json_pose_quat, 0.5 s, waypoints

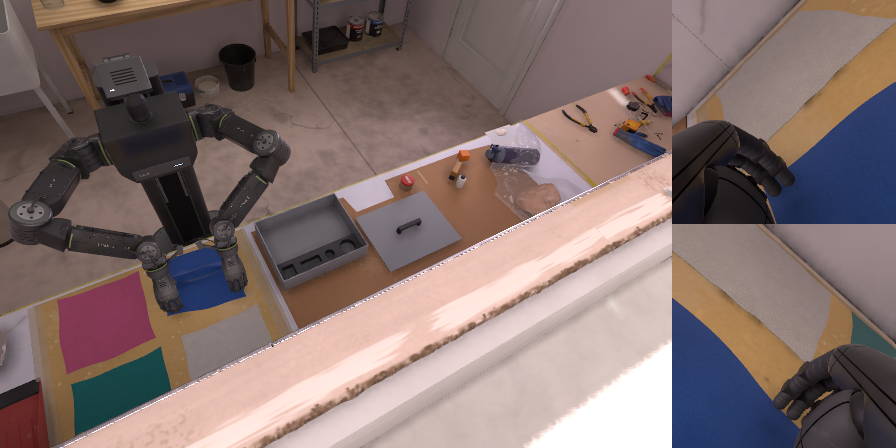R 566 -96 28, 1 4 -100, 100 -5 1, 38, tips 13 14 104, 18 64 105, 3 65 105, -11 65 103, -24 66 92. L 581 78 27, 1 -3 -100, -100 9 -1, 38, tips 12 -14 104, 17 -64 106, 3 -65 105, -11 -65 102, -23 -67 92. Base. Camera 1215 41 1248, -47 31 -83, 46 89 7
{"right": {"position": [0.566, -0.096, 0.028], "rotation": [0.011, -0.726, -0.688, -0.018], "gripper": 0.038, "thumb": [0.013, 0.014, 0.104], "index": [0.018, 0.064, 0.105], "middle": [0.003, 0.065, 0.105], "ring": [-0.011, 0.065, 0.103], "little": [-0.024, 0.066, 0.092]}, "left": {"position": [0.581, 0.078, 0.027], "rotation": [0.008, 0.676, -0.737, 0.015], "gripper": 0.038, "thumb": [0.012, -0.014, 0.104], "index": [0.017, -0.064, 0.106], "middle": [0.003, -0.065, 0.105], "ring": [-0.011, -0.065, 0.102], "little": [-0.023, -0.067, 0.092]}, "base": [0.000, 0.000, 0.000]}

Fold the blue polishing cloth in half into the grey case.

{"right": {"position": [0.566, -0.102, 0.025], "rotation": [0.004, -0.743, -0.669, -0.017], "little": [-0.024, 0.067, 0.092]}, "left": {"position": [0.592, 0.073, 0.026], "rotation": [0.009, 0.644, -0.765, 0.019], "middle": [0.003, -0.064, 0.105], "little": [-0.023, -0.067, 0.091]}}
